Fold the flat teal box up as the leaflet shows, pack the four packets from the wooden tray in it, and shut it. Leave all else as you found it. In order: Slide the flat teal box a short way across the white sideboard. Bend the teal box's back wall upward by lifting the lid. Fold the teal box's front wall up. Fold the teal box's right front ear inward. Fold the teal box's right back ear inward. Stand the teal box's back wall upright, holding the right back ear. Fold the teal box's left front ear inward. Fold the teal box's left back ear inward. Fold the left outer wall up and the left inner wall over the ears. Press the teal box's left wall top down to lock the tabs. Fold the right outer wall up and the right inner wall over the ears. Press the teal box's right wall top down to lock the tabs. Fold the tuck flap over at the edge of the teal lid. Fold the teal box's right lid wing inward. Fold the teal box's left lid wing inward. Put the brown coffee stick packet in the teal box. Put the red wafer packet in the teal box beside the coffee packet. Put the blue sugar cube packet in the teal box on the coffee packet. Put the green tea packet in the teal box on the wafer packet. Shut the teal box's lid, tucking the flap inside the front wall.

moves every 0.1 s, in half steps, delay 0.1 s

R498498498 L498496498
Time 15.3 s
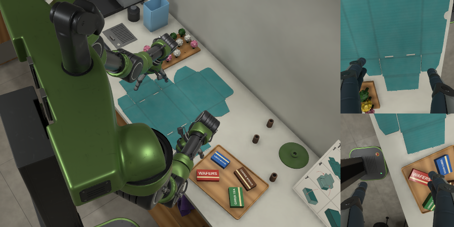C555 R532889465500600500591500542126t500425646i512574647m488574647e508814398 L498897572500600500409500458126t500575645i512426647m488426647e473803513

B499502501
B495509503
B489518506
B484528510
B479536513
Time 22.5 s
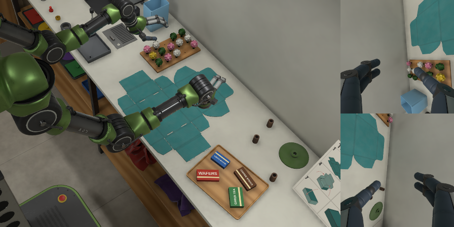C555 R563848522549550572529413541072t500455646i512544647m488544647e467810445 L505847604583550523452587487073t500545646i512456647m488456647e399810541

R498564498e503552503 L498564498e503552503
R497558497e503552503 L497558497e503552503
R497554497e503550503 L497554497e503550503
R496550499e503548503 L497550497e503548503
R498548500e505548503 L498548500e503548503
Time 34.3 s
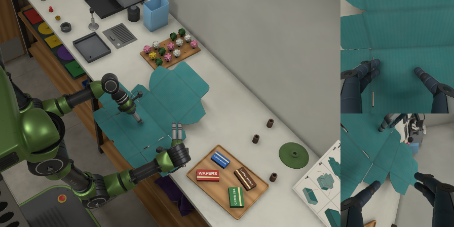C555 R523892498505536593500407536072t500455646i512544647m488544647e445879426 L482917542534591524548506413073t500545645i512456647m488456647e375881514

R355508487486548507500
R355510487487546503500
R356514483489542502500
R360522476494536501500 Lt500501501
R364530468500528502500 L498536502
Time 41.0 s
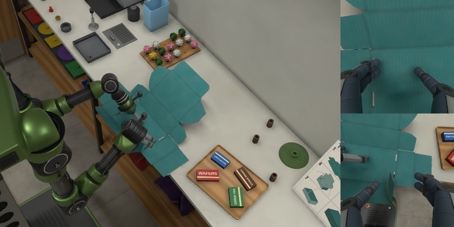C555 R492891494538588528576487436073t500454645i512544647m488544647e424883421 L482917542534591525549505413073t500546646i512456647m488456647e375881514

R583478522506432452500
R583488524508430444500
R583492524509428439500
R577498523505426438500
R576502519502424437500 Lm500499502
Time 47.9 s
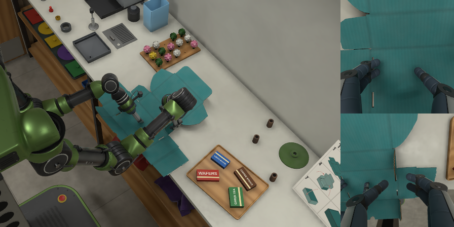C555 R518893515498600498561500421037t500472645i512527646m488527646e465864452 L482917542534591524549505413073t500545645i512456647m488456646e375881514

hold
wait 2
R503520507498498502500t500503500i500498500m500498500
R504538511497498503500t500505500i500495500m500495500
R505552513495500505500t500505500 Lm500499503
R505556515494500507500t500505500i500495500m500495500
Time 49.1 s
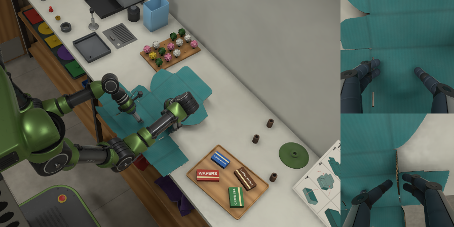C555 R519907518492599494560500420019t500482645i512518646m488518646e467861455 L482917542534591525549506413073t500545646i512456647m488456647e375881514

Rt500505500i500495500m500495500
Rt500505500i500495500m500495500 Lm500499501
Rt500505500i500495500m500495500
Rt500505500i500495500m500495500
R498502502500502498500t500505500i500495500m500495500
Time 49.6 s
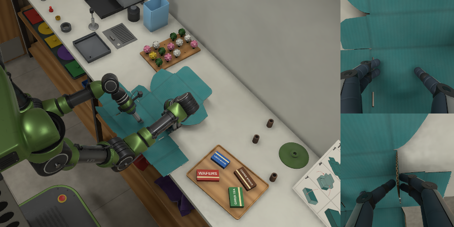C555 R519907518492599494560500420005t500489646i512512647m488511647e467861455 L482917542534591525549505413073t500545646i512456647m488456647e375881514

R484504499501518494500t500504500i500495500m500495500
R468506495505538487500t500501500i500499500m500499500
R457512493508554483500t500504497i500497498m500497498
R453516492508560481500t500508496i500495497m500495497
R454522494508562481500t500510495i500494497m500493496
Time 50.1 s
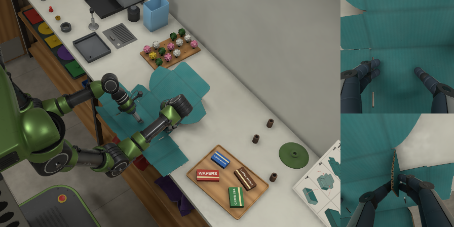C555 R515908518497600497546498411001t500491646i512509647m488509647e459867450 L482917542534591524549505413073t500545646i512456647m488456646e375881514

R460526497508562481500t500509496m500492496
R463530500508560481500
R469534501508554483500m500492497
R477538503505542487500i500496499
R485542503504528491500
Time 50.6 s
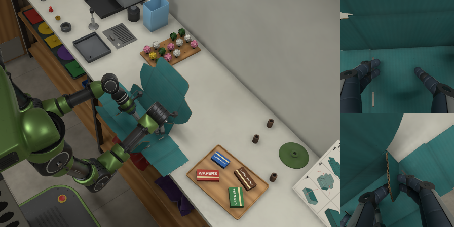C555 R507912517510599501505501400000t500492645i512508646m488509646e443877440 L482917542534591524549505413073t500545646i512456647m488456646e375881514

R493546503501516494500
R498548502 L496530501
R500542502 L493502503
Ri500494498m500494498 L487468505
L468440514502504502500t500501500
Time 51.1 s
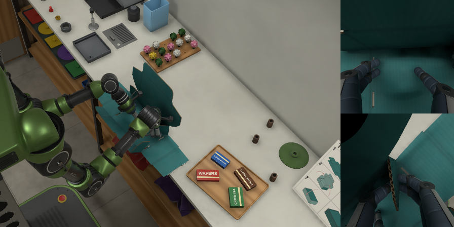C555 R506918517516599502492503400000t500493645i512508646m488509645e438879437 L481917542534591524548505413073t500546646i512456647m488456647e375881514

R500528500 L450414524504506499500t500497499i500503499m500503499
L421414534507506497500t500487498i500510499m500511498
L403418540509508498500t500498500i500502500m500500499
L393424542509508498500t500502500i500497500
L387434539509508498500
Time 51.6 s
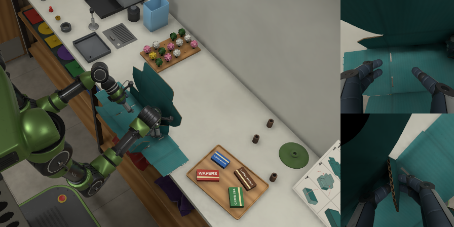C555 R506918517515599501492503400000t500493644i512508646m488509644e438879437 L469902547536590526545508411061t500539645i512461646m488461647e370882514

L382458523511510498500i500496500
L380488506511510496500m500499500
L376518487513512497500t500501500
L376538477513510497500
L383554472511510498500
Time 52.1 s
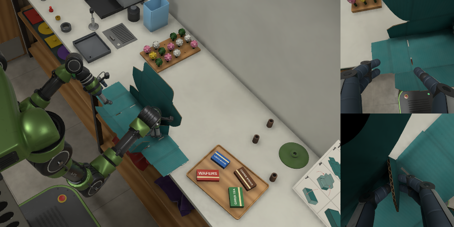C555 R506918517515599501492503400000t500493644i512508646m488509644e438879437 L445894551540587529539513409072t500545645i512456647m488456647e354884506

L397564473509508498500
L427574480506506499500
L460580493504504499500
L501572513
L530556529
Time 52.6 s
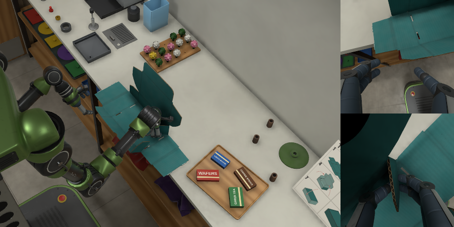C555 R506918517515599501492503400000t500493644i512508646m488509644e438879437 L425907546544584532534518408073t500545645i512456647m488456647e334880488

L546522541
L550492544
L553466538
L555454528
L561450511
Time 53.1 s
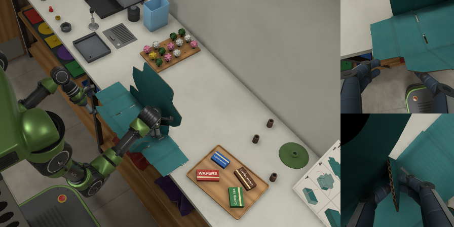C555 R506918517515599501492503400000t500493644i512508646m488509644e438879437 L433911553544584533534518408073t500545645i512456647m488456647e341882495

L563454493
L564464471500500502500
L560476452497498503500
L551494437493494505500
L538512429489490504500t500503500
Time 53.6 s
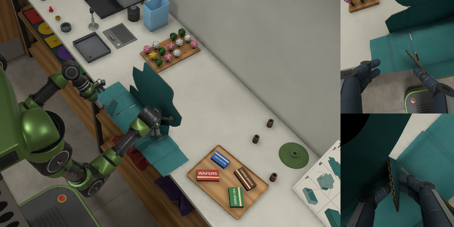C555 R506918517515599501492503400000t500493644i512508646m488509644e438879437 L445903551543584533534519408070t500543646i512456647m488456647e350883503

L521534423482478506500t500504500
L506546426478470505500t500504500
L499538447483474504500
L498522473489484502500t500503500
L500508492496494501500
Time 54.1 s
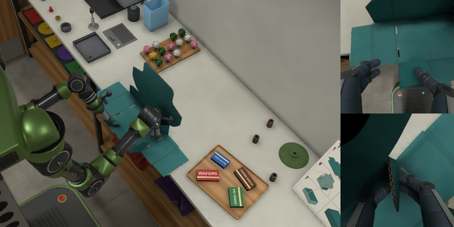C555 R506918517516599501492503400000t500493644i512508646m488509644e438879437 L449908536535589529546510412073t500545646i512456647m488456647e347883503

hold
hold
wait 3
L505504503t500501500
L507506504
hold
